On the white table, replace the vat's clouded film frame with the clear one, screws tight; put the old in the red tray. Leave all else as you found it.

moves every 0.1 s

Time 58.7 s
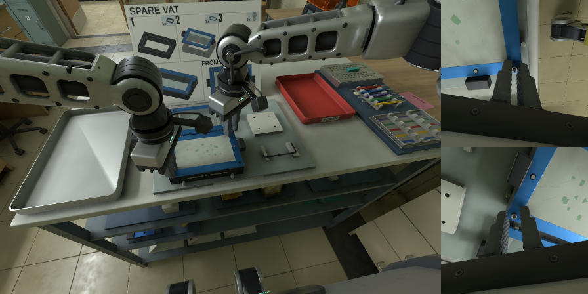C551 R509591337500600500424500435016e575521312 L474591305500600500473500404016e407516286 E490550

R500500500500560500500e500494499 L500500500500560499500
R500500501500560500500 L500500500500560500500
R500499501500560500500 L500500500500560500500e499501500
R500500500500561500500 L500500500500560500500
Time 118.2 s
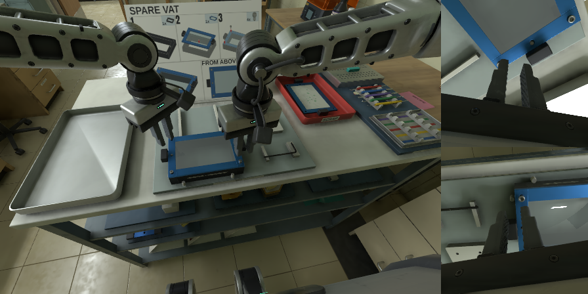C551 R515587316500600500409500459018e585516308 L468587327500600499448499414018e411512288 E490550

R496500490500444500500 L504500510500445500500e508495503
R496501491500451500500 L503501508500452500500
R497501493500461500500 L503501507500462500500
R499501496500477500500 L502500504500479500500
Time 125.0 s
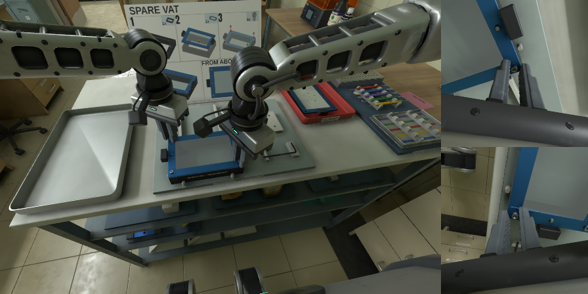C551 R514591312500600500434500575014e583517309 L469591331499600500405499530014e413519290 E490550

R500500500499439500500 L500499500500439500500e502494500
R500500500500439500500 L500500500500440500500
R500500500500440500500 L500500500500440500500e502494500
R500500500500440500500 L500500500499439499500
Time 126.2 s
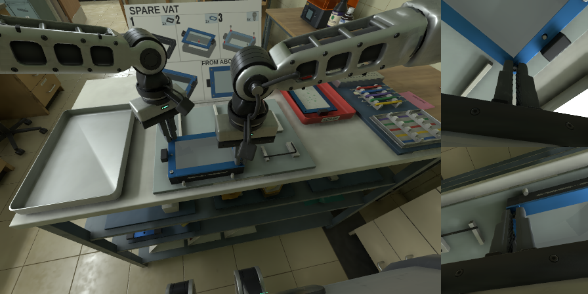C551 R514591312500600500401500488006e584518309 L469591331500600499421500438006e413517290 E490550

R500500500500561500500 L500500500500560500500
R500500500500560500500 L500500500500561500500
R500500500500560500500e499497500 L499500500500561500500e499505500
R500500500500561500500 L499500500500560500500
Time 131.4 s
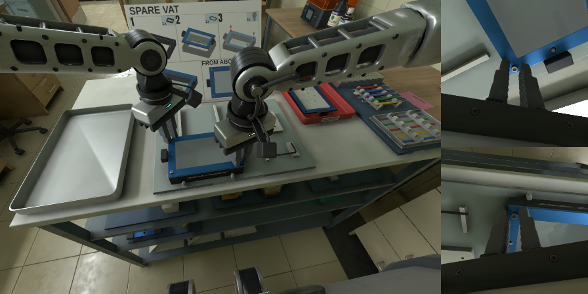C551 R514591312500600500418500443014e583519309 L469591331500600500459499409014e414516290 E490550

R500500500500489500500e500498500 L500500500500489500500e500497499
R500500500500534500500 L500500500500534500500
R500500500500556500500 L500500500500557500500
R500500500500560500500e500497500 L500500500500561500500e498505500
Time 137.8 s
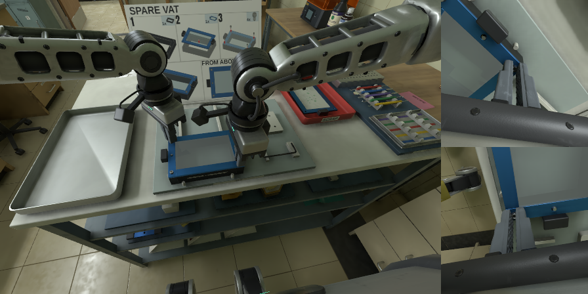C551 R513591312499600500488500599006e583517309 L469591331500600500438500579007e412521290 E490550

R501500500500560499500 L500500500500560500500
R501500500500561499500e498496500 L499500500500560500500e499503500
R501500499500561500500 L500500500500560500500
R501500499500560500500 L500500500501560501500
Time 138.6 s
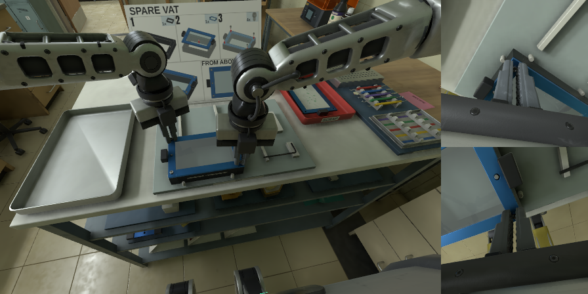C551 R514591312500600501599500489006e582514308 L469592331500600500590500543007e411524290 E490550

R500500499500560500500 L500500500500561500500
R500500499499560500500e497495500 L500500500500561500500e500501499
R500500499499560500500 L500500500500560499500
R500500499500557500500 L500500500500556499500
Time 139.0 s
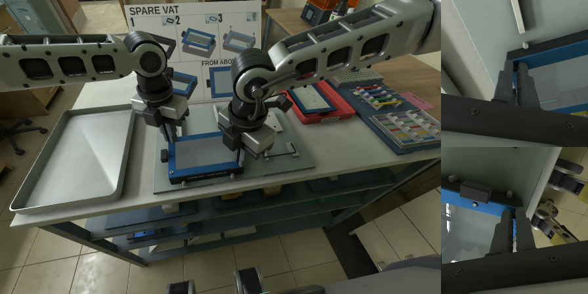C551 R514591312500600500554500416006e582512308 L469592331500600500590500456007e411525290 E490550

R500500499500536500500 L500500500500536500500
R499500499500513500500
hold
hold
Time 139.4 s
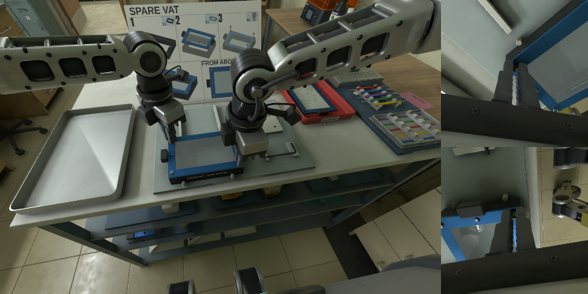C551 R514591312500600501524500403006e581512308 L469592331500600499571500430007e411526290 E490550

R499500499499474500510 L500500500501475500510e499496499
R499500499499449500508 L500500500501450500507
R499500499500440501500e502502500 L500500500500441500500e501496499
R500500501500439501500 L500500501500440500500
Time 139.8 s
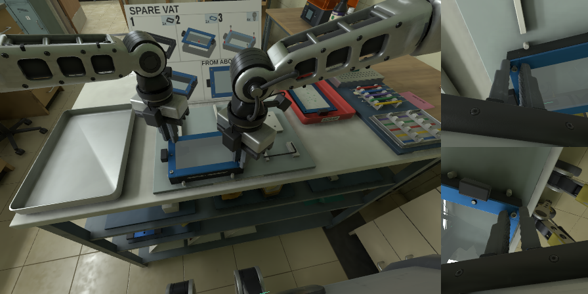C551 R513591312500600500574500432014e582513308 L469592331500600500598500480014e411525290 E490550

R501500501500439500500 L500500501500439500500e501495500
R500500501500440500500 L500500500500439499500
R500500500500440500500 L500500500500440500500
R500500500500440500500e501501500 L500500500500440500500e500497500
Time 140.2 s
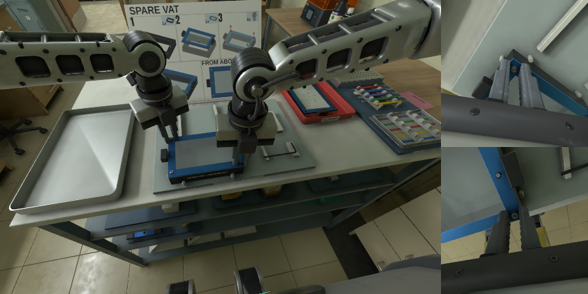C551 R514591312500600500599500516014e583515309 L469591331500600501576499565014e411524290 E490550

R500500500500439500500 L500500500500440500500
R500500500500439500500 L500500499500439500500e501495500
R500500500500440500500 L500500500499439500500
R500500500500440500500 L500500500500440500500
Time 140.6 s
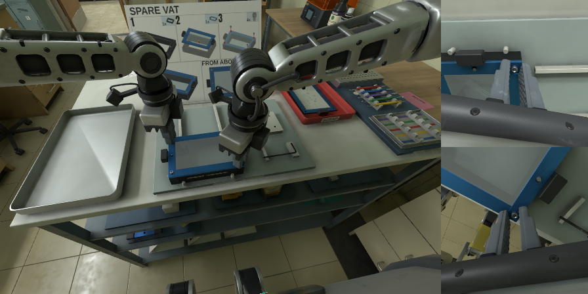C551 R514591312500600500549500587014e583516309 L469592331500600500497500600014e412522290 E490550

R500500500500439500500e501502500 L500500500500440500500e501496500
R500500500500439500500 L500500500500440500500
R500500500500440500500 L500500500500439500500e503495501
R500500500500440500500 L500500500500439500500
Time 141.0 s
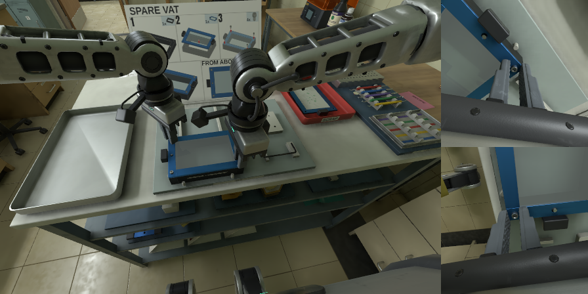C551 R514591312500600500473500596014e583517309 L469592331499600500427499569014e412521290 E490550

R500500500499440500500e501501500 L500500500500440500500e501495500
R500500500499439500500 L500500500500440499500
R500500500500439500500 L500500500500440499500e500495499
R500500500500440500500 L500500500500439500500
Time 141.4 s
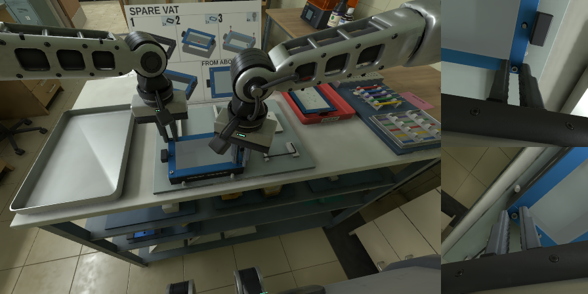C551 R514591312500600500404500528014e583518309 L469592331500600500403500475014e413519290 E490550

R500500500500440500500e500500500 L500499500500439500500
R500500500500440500500 L500500500500440500500e502494500
R500500500500439500500 L500500499500440500500
R500500500500447500486 L500500500500448500486
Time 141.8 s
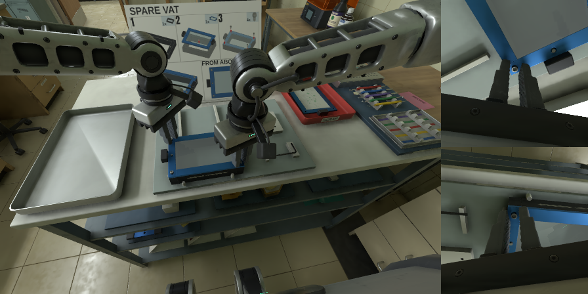C551 R514591312500600500418500443014e583519309 L469592331500600500459500409014e414517290 E490550

R500500500500489500500 L500500500500489500500e501498500
R500500500500535500500 L500500500500534500500
R500500500500557500500e498497500 L500500500500556500500
R500500500500560500500 L500500500500560500500
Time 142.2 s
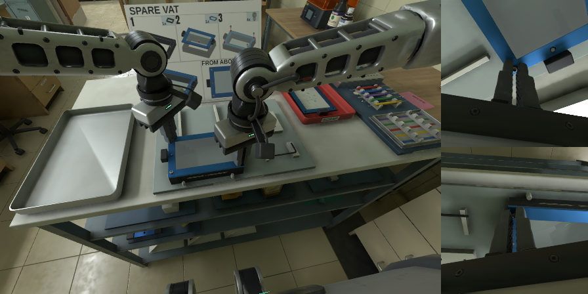C551 R514591312500600500406500466006e584519309 L469592331500600500437499422007e413517290 E490550

R500500500500560500500 L500500500500561500500e499504500
R500500500500561500500e498498500 L500500500500561500500
R500500500500561500500 L500500500500561500500
R500500500500560500500e498497500 L500500500500560500500
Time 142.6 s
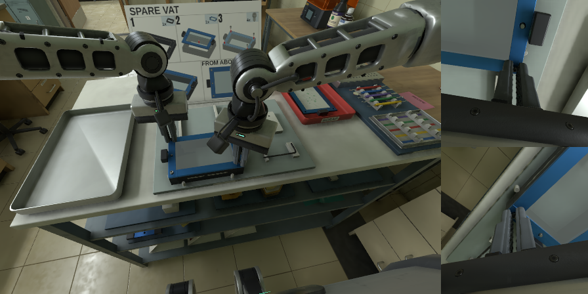C551 R514592312500600500415500553006e583518309 L469592331499600500400499501007e413519290 E490550

R500500500500560500500 L500500500500560500500
R500500500500560500500 L500500500500560500500e498503499
R500500500500561500500e500495499 L500500500500561500500
R500500500500561500500 L500500500500561500500
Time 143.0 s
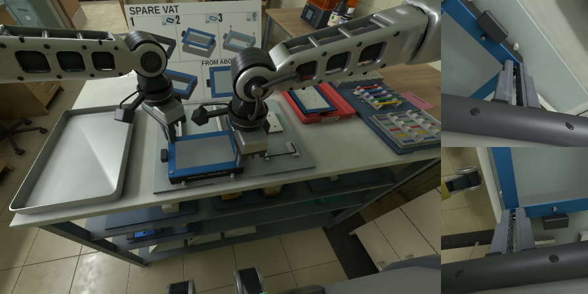C551 R514591312500600500488500599006e583516309 L469591331500600500438500579007e412521290 E490550

R500500500500560500500 L500500500500560500500
R500500500500560500500 L500500500500560500500e499503500
R500500500500561500500 L500500500500561500500
R500500500500561500500e498495500 L500500500500561500500e500501499
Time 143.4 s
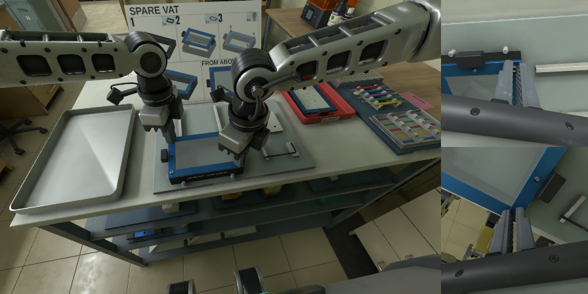C551 R514591312499600500570500571006e583516309 L469592331500600500523500597007e412523290 E490550

R500500499500560500500 L500500500500560500500
R500500499500560500500 L500500500501560500500
R500500499500560500500 L500500500501560500500e498502499
R500500499499561500500 L500500500500561500500
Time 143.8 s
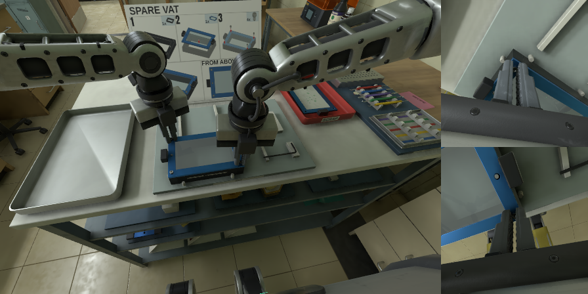C551 R514591312500600501600500490006e583514309 L469592331500600501590500543007e411524290 E490550

R500500500499561500500e497495500 L500500500500561500500
R500500500500561500500 L500500500500561500500
R500500500500561500500 L500500500500561500500e500501500
R500500500500557500500 L500500500500557500500
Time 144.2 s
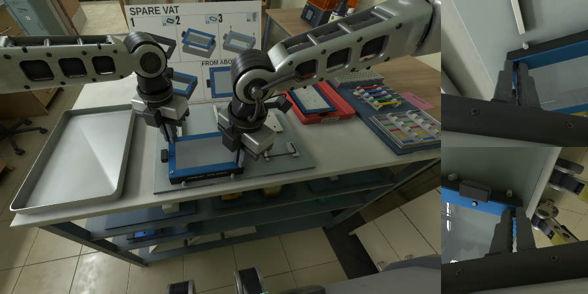C551 R514592312500600501563500422006e582513309 L469592331500600500594500466007e411525290 E490550

R501500500500536500500 L500500500500536500500
R501500500500514500500
L500500500500502500500
hold
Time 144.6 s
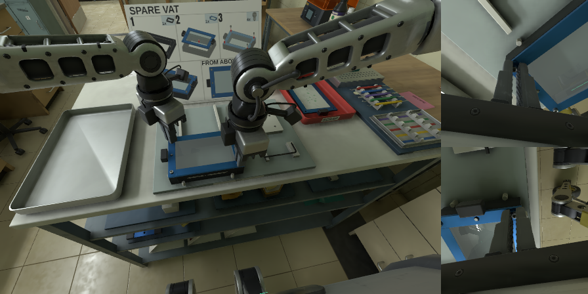C551 R514591312500600500525500403006e582512308 L469591331500600500572500430007e411526290 E490550

R500500500500500500512 L500500500500500500511
hold
R500500500
hold
R500500500500499500500
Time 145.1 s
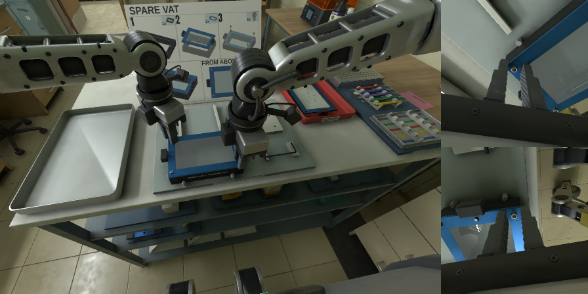C551 R514591312500600500525500403018e582512308 L469591331500600500572500430018e411526290 E490550

R500496500500495500500 L500497500500496500500
R501492500500490500506 L501493499500490500506
R507486502500478501500e510493494 L507486496500480500500
R516483504500466502500e521494489 L514482492500470500500
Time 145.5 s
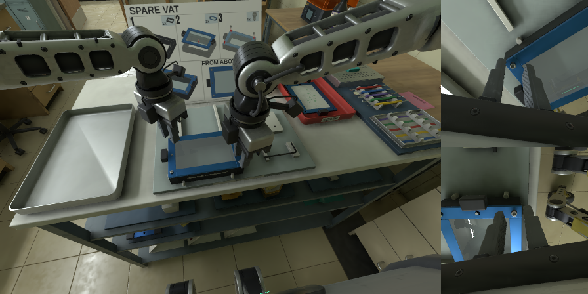C551 R515588312499600500541500409024e584511307 L471589330500600500582500442024e411524290 E490550

R526482505500456503500 L526482486500463500500
R533484507501450504500 L535484482500459500500e519485507
R535484508502448505500 L540489485500458500500e525487509
R535484508503449506500 L541494490500458500500e532491511
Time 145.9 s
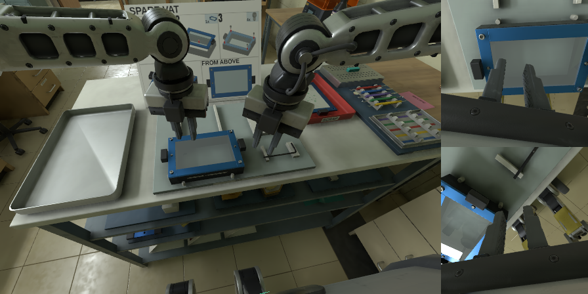C551 R528581315493600499590506457024e600513298 L484582324500600501600500497024e419518293 E490550

R535485508504449506500 L541498494499459500500e535496511
R535485507504449505500 L542500495499460500500e536496509
R535485507505449505500 L543501496500460500500e537497507
R534484508507450505500 L543501496501460500500e538497505
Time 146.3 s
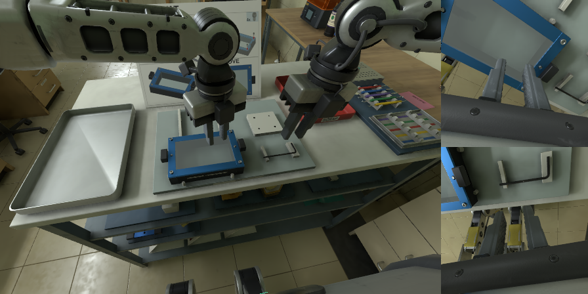C551 R541575317486599498597514521024e614517285 L500582321500600500588500548024e435517296 E490550

R535485508508450506500 L543501496500460500500e540498503
R535485508508449506500 L542500497500460499500
R534484508509449506500 L541503498500460498500
R533483508510450507500 L539507500500462496500
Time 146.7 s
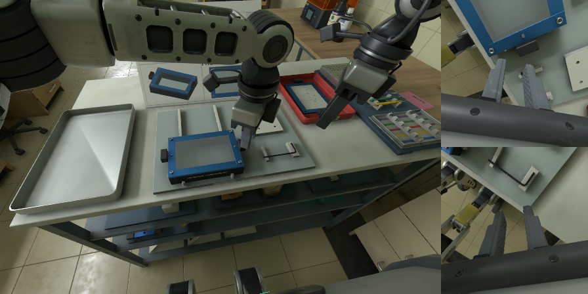C551 R558567321478598497547513587024e622522273 L520582320501600500539499592024e452517297 E490550

R531483507511452509500 L536512502500465494500
R526482505511455512500 L533515504500468492500e520509498
R519483504510462512500 L528515504500473491500e515509499
R513487503508472510500 L520511504500480493500e508508499
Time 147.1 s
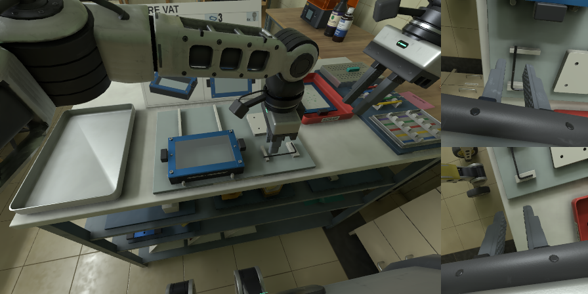C551 R569559323465594494483500599024e625525267 L535588321510599502493499600024e462521296 E490550

R507492501505483506500 L511507503500488495500e504505500
R503497500
R501499500501498500500
L500500500500500500500
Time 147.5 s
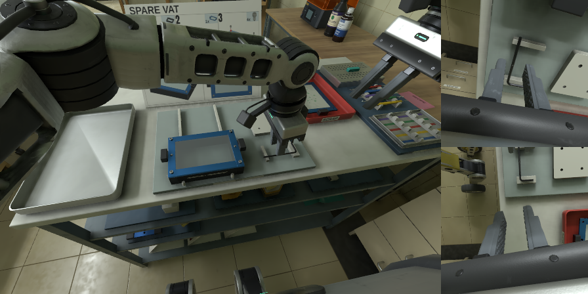C551 R571557323461592493468494595024e626525266 L538590321514599503482499598024e463522296 E490550

hold
hold
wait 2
R499501501
hold
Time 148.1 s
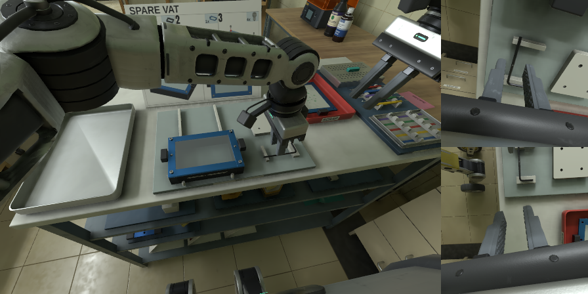C551 R571557324462592493468494594024e625525266 L538590321514599503482499598024e463522296 E490550

R500501500
hold
hold
L500505500500501500500
L500510500
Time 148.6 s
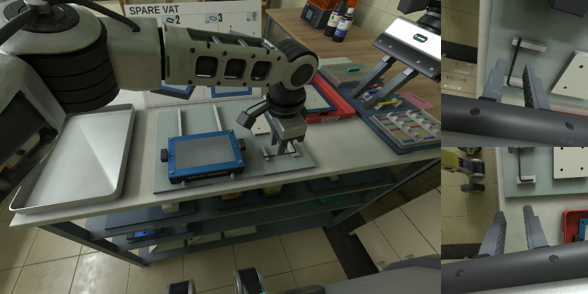C551 R571557323462592493468494595024e625525266 L538591321514599503482499598024e463523296 E490550

L500516500500502500500
L500520501500502500500
L500519500500502500500
L500513500500502500500
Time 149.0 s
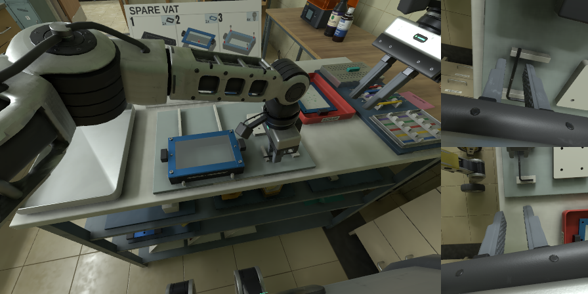C551 R571557323462592493468494595024e625525266 L538599321514599503485499599024e463527296 E490550

L500506500
L500502500500500500476
hold
L500500500
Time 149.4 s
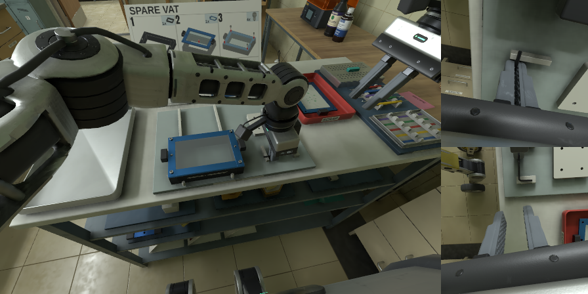C551 R571557323462592493468494595024e625525266 L538600321514599503486499599003e464529296 E490550

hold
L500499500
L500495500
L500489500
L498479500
